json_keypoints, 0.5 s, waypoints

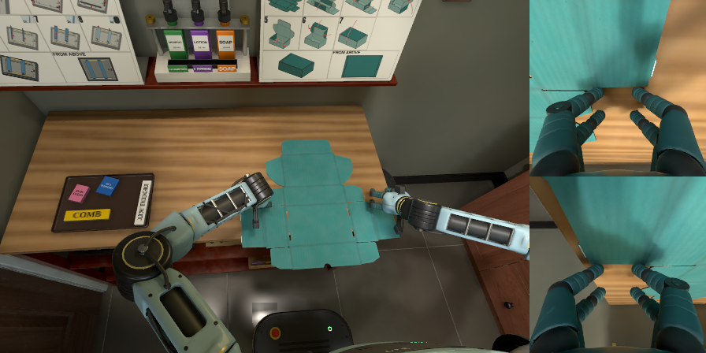R 524 -214 806, 59 1 -80, -1 100 0, 36, tips 19 -26 131, 19 26 131, -19 26 131, -19 -26 131. L 527 213 801, 28 0 -96, -1 100 0, 36, tips 19 26 131, 19 -26 131, -19 -26 131, -19 26 131. Base. Camera 170 249 1637, 47 -9 -88, -7 -100 6
{"right": {"points": [453.1, -215.2, 902.1, 524.8, -242.0, 805.6, 524.2, -186.2, 805.7], "thumb": [18.6, -25.9, 131.0], "index": [18.6, 26.1, 131.1], "middle": [-18.6, 25.6, 130.8], "ring": [-18.6, -25.7, 130.8]}, "left": {"points": [494.0, 212.5, 916.0, 526.9, 240.9, 800.8, 527.4, 185.0, 800.7], "thumb": [18.7, 26.0, 131.4], "index": [18.6, -26.0, 131.2], "middle": [-18.6, -26.0, 131.1], "ring": [-18.6, 25.9, 131.2]}, "base": [0.0, 0.0, 0.000]}

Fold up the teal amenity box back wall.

{"right": {"points": [471.4, -219.3, 920.9, 539.9, -251.7, 820.2, 540.4, -174.5, 825.4], "thumb": [19.8, -38.0, 130.8], "index": [18.6, 39.1, 131.2], "middle": [-18.6, 35.6, 130.8], "ring": [-18.6, -35.7, 130.8]}, "left": {"points": [477.7, 183.4, 935.2, 519.8, 220.1, 822.9, 520.3, 147.0, 823.0], "thumb": [18.5, 35.0, 131.2], "index": [18.6, -36.1, 131.2], "middle": [-18.6, -33.0, 131.1], "ring": [-18.6, 32.9, 131.2]}, "base": [-0.1, -0.1, 0.000]}
